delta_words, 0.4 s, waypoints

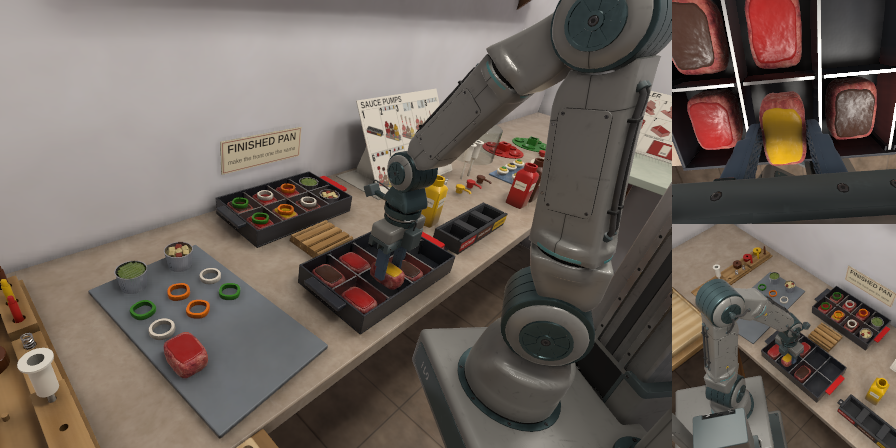R 169 504 657, 0 100 0, 72 0 69, 42. Base. Camera 578, 6 53 85, 99 -12 0

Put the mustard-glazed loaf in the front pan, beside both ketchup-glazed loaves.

R down 33 near 1 close 2 B500500500
